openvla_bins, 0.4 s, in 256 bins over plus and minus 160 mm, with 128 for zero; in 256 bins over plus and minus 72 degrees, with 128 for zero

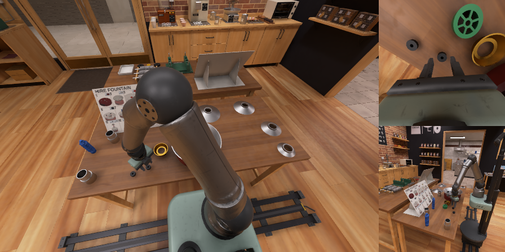R -232 212 686, 0 63 77, 57 -64 52, 42. Base. Camera 710, 0 -64 -77

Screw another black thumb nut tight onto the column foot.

128 132 132 128 121 120 98 128 128 128
